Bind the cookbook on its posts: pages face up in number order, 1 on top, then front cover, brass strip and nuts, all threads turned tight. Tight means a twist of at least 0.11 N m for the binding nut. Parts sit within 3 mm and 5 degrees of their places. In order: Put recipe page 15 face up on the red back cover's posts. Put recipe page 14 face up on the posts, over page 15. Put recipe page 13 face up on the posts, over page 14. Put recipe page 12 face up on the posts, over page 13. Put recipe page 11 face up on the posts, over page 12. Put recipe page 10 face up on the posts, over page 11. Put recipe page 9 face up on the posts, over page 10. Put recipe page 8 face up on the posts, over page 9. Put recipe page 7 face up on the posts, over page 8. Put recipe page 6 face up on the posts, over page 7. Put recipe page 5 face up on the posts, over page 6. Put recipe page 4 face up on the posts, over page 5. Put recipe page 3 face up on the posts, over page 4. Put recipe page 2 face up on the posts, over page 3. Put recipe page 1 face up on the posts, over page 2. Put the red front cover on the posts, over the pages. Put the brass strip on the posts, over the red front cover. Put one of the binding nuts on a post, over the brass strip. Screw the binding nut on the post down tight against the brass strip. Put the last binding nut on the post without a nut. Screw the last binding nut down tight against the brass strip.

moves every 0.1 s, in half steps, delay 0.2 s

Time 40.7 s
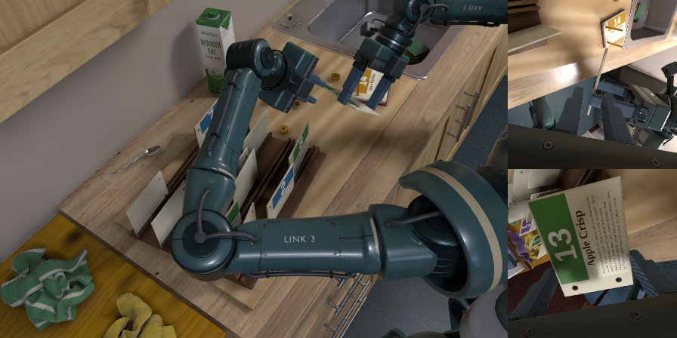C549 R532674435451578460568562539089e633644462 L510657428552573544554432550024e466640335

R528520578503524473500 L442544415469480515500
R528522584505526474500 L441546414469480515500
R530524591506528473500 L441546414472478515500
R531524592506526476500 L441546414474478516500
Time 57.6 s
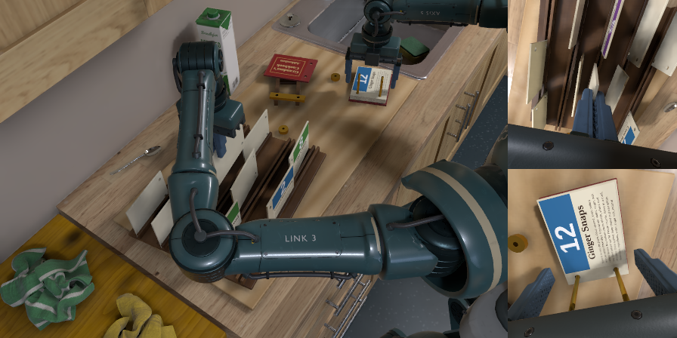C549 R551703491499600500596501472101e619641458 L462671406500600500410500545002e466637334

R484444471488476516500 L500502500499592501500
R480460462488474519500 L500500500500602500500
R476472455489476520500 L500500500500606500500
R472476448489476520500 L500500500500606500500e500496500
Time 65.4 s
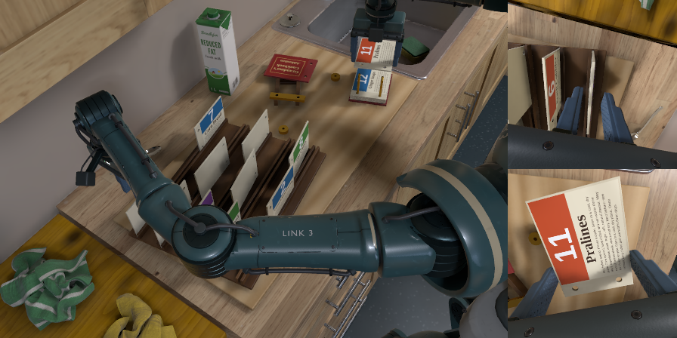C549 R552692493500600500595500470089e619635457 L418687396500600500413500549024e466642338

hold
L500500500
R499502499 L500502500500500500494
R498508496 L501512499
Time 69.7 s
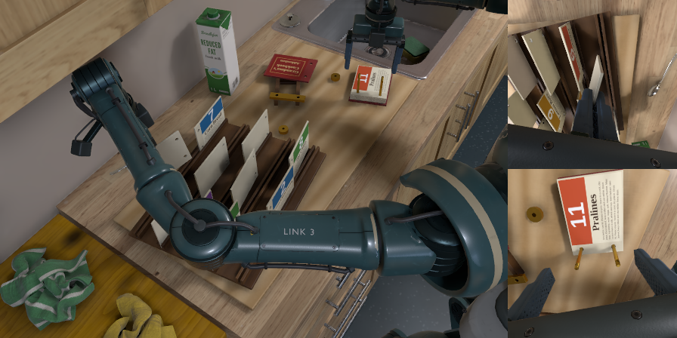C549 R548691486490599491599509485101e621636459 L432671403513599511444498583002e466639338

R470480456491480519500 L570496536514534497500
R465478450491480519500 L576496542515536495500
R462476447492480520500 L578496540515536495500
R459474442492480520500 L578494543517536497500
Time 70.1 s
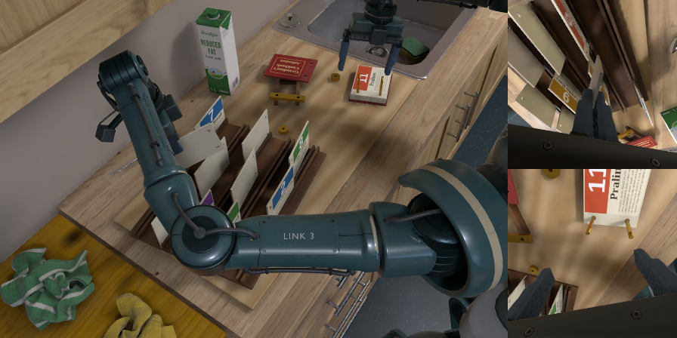C549 R543687479480596483598520498101e623637459 L444670410518597516465491593002e466640337

R460472440493480519500 L578496540517534497500
R460472440495480520500e494500497 L578496540518532498500e500498508
R459472439495480523500 L579496542518534498500e500496511
R460470440495482523500 L575494540520534499500
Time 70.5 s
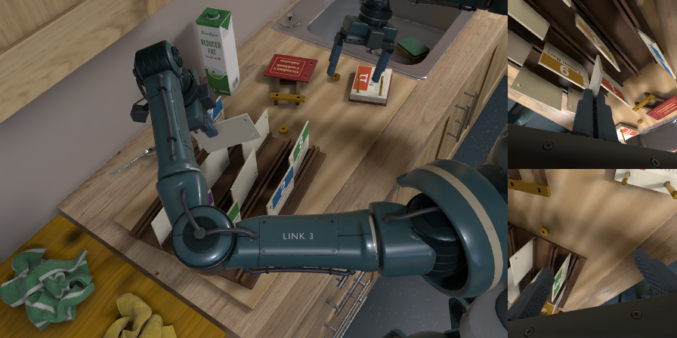C549 R534681466470592474593534511101e622638459 L461669419526594522491480598002e466642338

R459470442495482523500 L573496539520534499500
R460474446495482523500 L566496535518532501500
R464476447495482523500 L559494534521532501500
R469478454498484523500 L553496531521532501500
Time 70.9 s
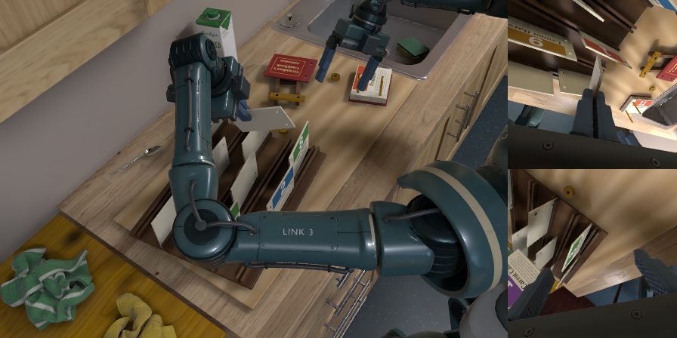C549 R525675453459584466583550523101e621639458 L478669428533590528516466593002e466642342

R470480458499484524500 L547496525521532501500
R469490460496484524500 L540496521523530502500
R468496461496484524500 L536498517524530504500
R474498467499486524500 L527496515524530504500
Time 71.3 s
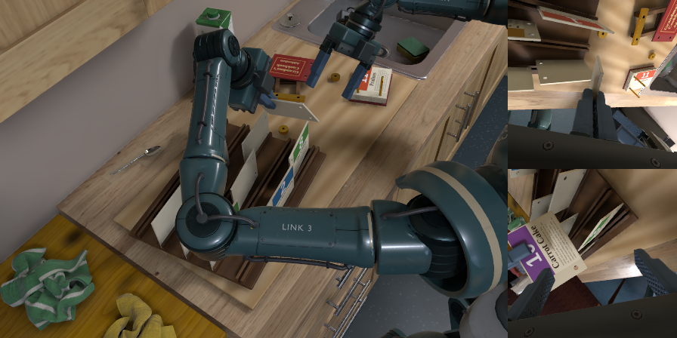C549 R517670443450576458570564532101e619642458 L490667435539586533538452579002e466644346

R479496475499486524500 L522498512521528504500e500504500
R487496485499490518500 L516498509519522504500e500500497
R494496492499494513500 L509498505514516502500
L504498501507510501500
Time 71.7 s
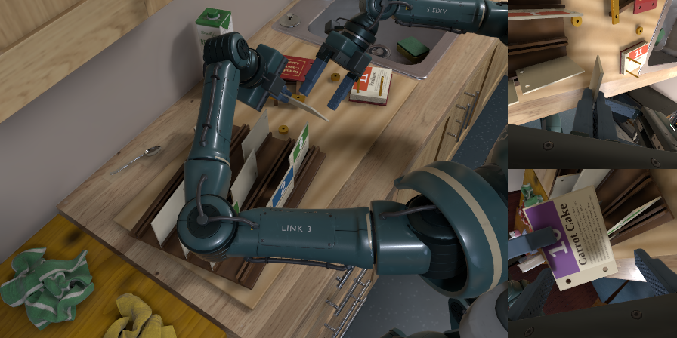C549 R511669435442564450551577539101e617649457 L497667438545580538557441557002e466646346

R500500500
hold
hold
R493504493501500501500
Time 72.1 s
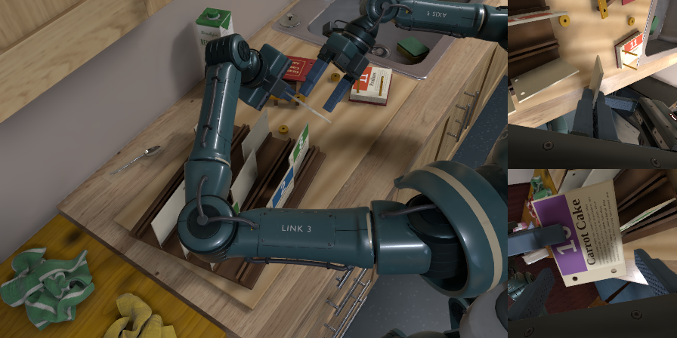C549 R511668434440562449547579539101e617650457 L498667439547579539561439551002e466646346

R487510488
R484514485
R486512489501502501483
R493508493
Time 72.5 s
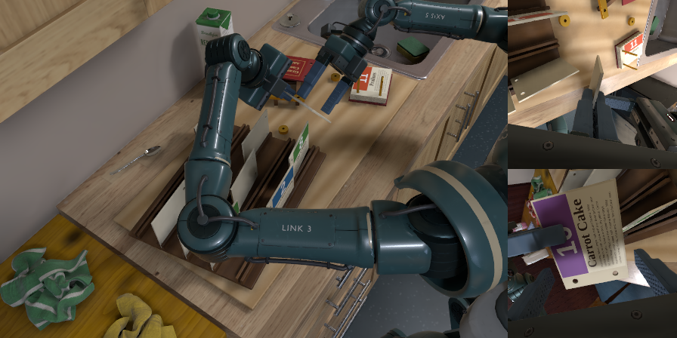C549 R509670432440561449547579540101e615651456 L498667439547579539560439551002e466646346

R497504497
hold
hold
hold
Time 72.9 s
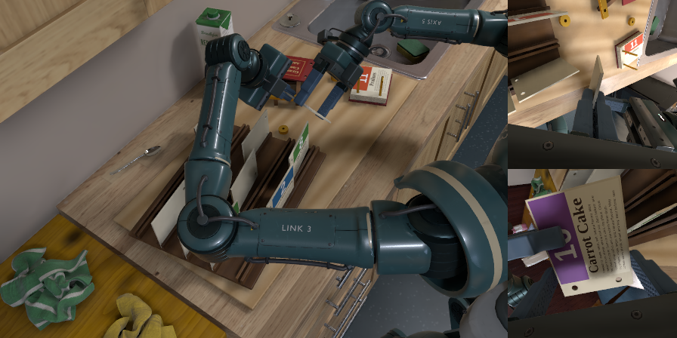C549 R507671431439561450546579540089e615651456 L498667439547579539560439551002e466646346

R500500500499500499493
R500500500499500499504
hold
hold
L500500500500500500511
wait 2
R499500499
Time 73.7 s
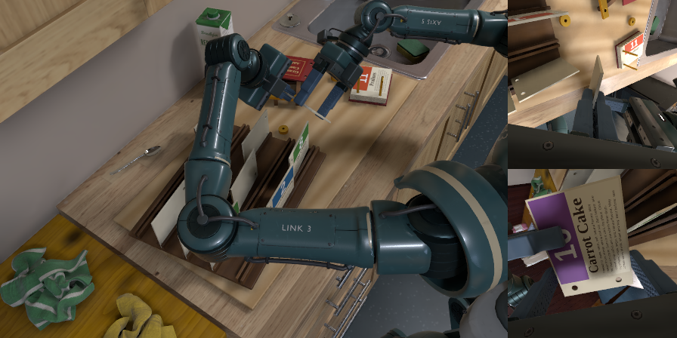C549 R507671431439561450547579540089e615651456 L498667439547579539560439551010e466646346

hold
hold
hold
L497494497500500500511
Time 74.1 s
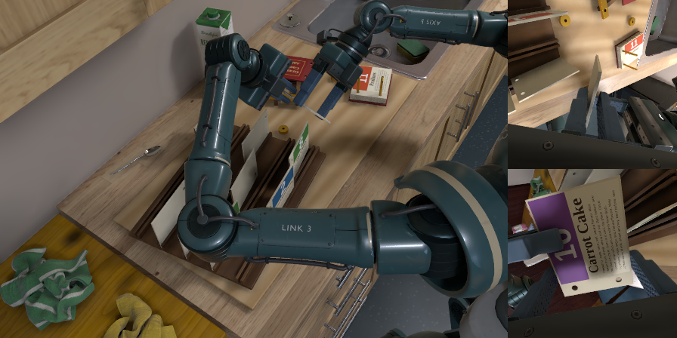C549 R507671431439561450547579540089e615651455 L498667439547579539560439551013e466646346

L493488493
L485476486
L478468482
R504502504500504494500 L470468474
R509504511501508487500 L464474469
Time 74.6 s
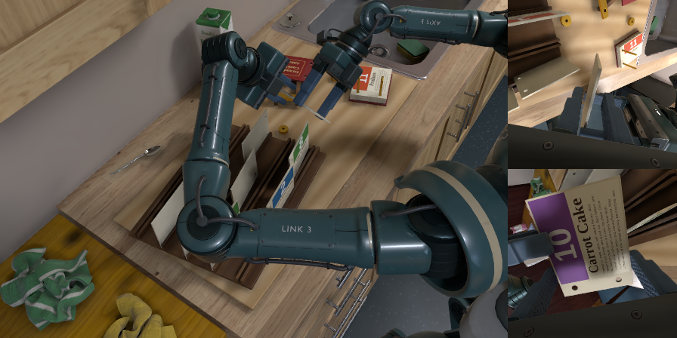C549 R507671431439561450547579540089e615651455 L497664437547579539560439551024e466645345

R513506518501512479500 L458482466
R521510528501516473500 L455492463499500501500
R528512537501518470500 L459502462495500509500
R533514547502518469500 L465506464489500514500
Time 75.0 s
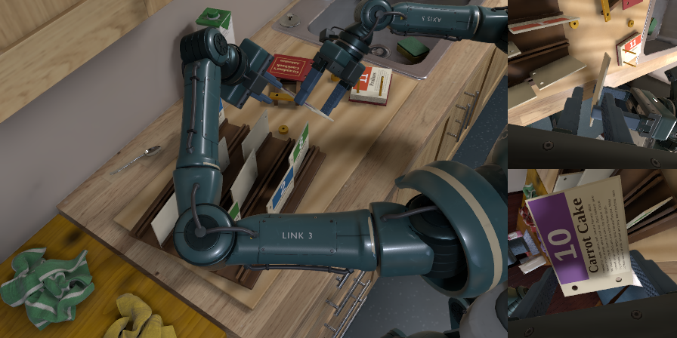C549 R509672433442567453556574537089e615648456 L489658431547579539560439551024e466644340

R540516557503520470500 L469508468485500519500
R546518565503522473500 L474512472481500520500
R553520572503522473500 L478514471481500520500
R558522579505522472500 L476516467482500522500
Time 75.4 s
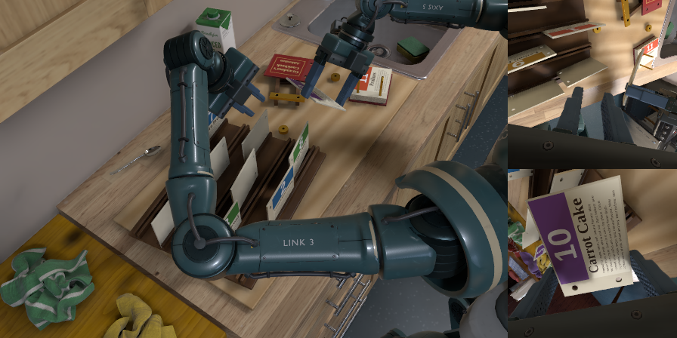C549 R517676445454581463578557526089e617641457 L480659422538587532567451556024e466642337

R558522582506522473500 L473518464481500523500
R559520583506522473500 L473520464481500523500
R559520583508524474500 L476528467482500522500e501494490
R556522580509524476500 L479534469482500522500e501494490
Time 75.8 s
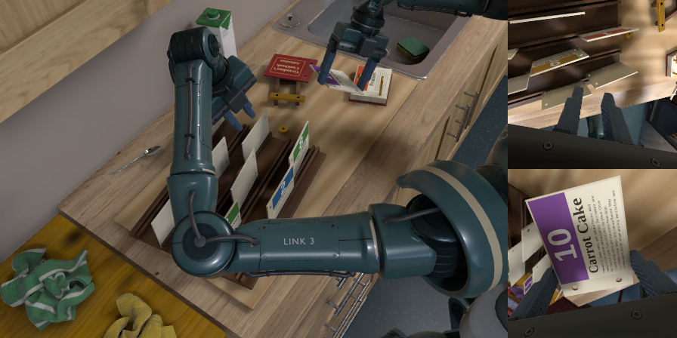C549 R530680463466590473591538513089e621638459 L474663415522596519573471562024e466641336

R555520576509524476500 L481532474482500522500
R549518568508524477500 L484524479484500520500
R543520560511526477500 L488514486486500515500
R537522551513526477500 L493506490490498510500
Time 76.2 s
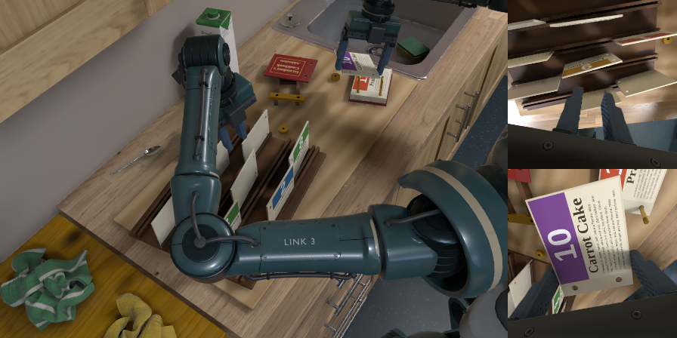C549 R542685480480596483598520497089e622636459 L470670408506600506576492564024e466641335

R530524542514526480500
R525526532512524481500 L499500499
R516518521511520486500
R509508514510514490500
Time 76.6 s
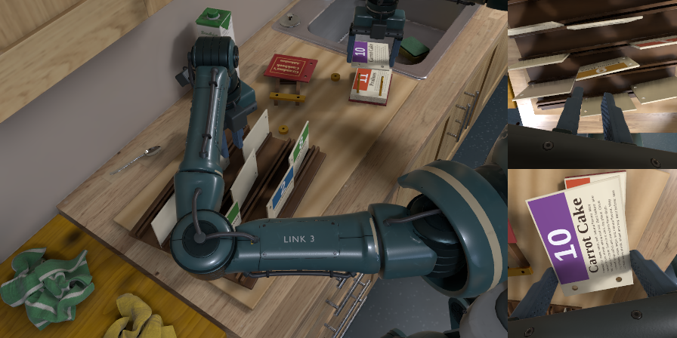C549 R549689490492599494598507481089e620635458 L469671406500600500576500565024e466641336

R504500507
R501500501501502499500
hold
hold
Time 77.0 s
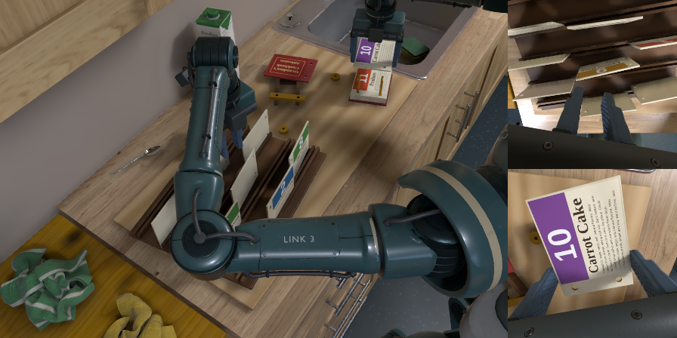C549 R552692493500600500596500471089e619635457 L468671406500600500576500565024e466641336

R497508494
R495514490500498500500
R497516489
R498514490
